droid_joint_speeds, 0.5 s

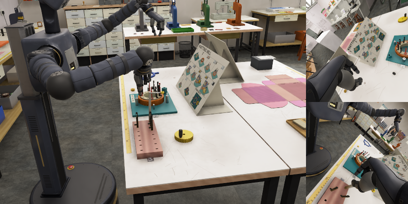R joints 90 60 -80 93 128 -83 -67, 481 -235 186, -1 7 -100, -20 98 7, 5, tips 15 32 124, 16 61 126, 6 43 74, -10 40 66, -21 39 59. L joints 103 68 -72 90 96 -83 -1, 545 375 318, 0 0 -100, -91 42 0, 5, tips 16 -32 124, 16 -61 125, 6 -44 74, -9 -40 65, -21 -39 59. Torso joints 635. Base. Camera 597 -1322 629, -5 91 -41, 100 4 -3

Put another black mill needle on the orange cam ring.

[-0.27, -0.04, -0.01, -0.48, -0.08, 0.07, -0.37, 0.95, 0.000, 0.000, 0.000, 0.000, 0.000, 0.000, 0.000, 0.000, 0.000, 0.000, 0.000, 0.000, 0.000, 0.000, 0.000, 0.00, 0.01, 0.00, 0.02, 0.00, 0.00, 0.01, 0.95, 0.000, 0.000, 0.000, 0.000, 0.000, 0.000, 0.000, 0.000, 0.000, 0.000, 0.000, 0.000, 0.000, 0.000, 0.000, 0.001, 0.000, 0.000, 0.000]
